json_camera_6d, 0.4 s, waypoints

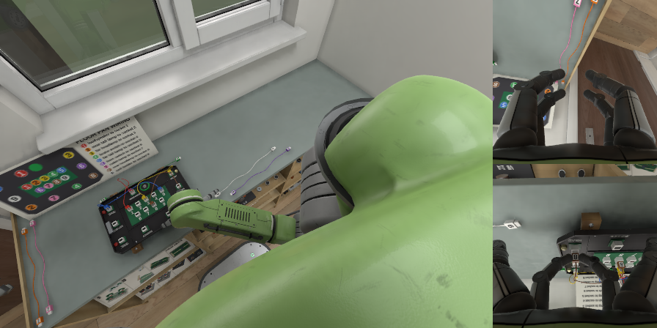R -204 137 704, -27 13 96, -80 52 -29, 126, tips 18 -102 129, 18 103 128, -18 13 146, -18 -11 145. L -633 325 485, -39 16 91, -61 69 -38, 30, tips 18 23 147, 18 -23 146, -18 -23 147, -18 23 147. Base. Camera 730, 0 -49 -87
{"right": {"position": [-0.204, 0.137, 0.704], "rotation": [0.531, 0.847, 0.032, -0.805, 0.516, -0.294], "gripper": 0.126, "thumb": [0.018, -0.102, 0.129], "index": [0.018, 0.103, 0.128], "middle": [-0.018, 0.013, 0.146], "ring": [-0.018, -0.011, 0.145]}, "left": {"position": [-0.633, 0.325, 0.485], "rotation": [0.689, 0.703, 0.177, -0.609, 0.694, -0.385], "gripper": 0.030, "thumb": [0.018, 0.023, 0.147], "index": [0.018, -0.023, 0.146], "middle": [-0.018, -0.023, 0.147], "ring": [-0.018, 0.023, 0.147]}, "base": [0.000, 0.000, 0.000]}

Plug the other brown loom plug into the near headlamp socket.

{"right": {"position": [-0.204, 0.139, 0.708], "rotation": [0.532, 0.846, 0.029, -0.804, 0.517, -0.293], "gripper": 0.126, "thumb": [0.018, -0.102, 0.129], "index": [0.018, 0.103, 0.128], "middle": [-0.019, 0.005, 0.143], "ring": [-0.018, -0.004, 0.142]}, "left": {"position": [-0.633, 0.325, 0.485], "rotation": [0.689, 0.703, 0.176, -0.609, 0.694, -0.385], "gripper": 0.030, "thumb": [0.018, 0.023, 0.147], "index": [0.018, -0.023, 0.147], "middle": [-0.018, -0.023, 0.147], "ring": [-0.018, 0.023, 0.147]}, "base": [0.000, 0.000, 0.000]}
